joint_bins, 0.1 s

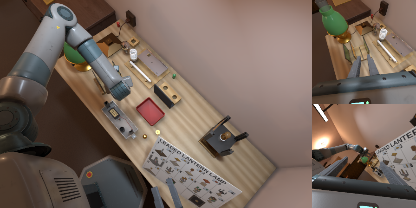R joints -15 17 3 121 -74 76 -15, 366 -83 1094, 13 99 4, 51 -3 -86, 128. L joints 71 63 -116 127 -141 101 160, 400 495 972, 9 63 -77, 99 -13 0, 24. Torso joints 912. Base. Camera 334 -28 1927, 19 29 -94, 89 -46 3

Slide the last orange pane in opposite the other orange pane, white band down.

128 128 128 128 128 128 128 255 125 136 129 124 128 123 128 49 128 128 128 128
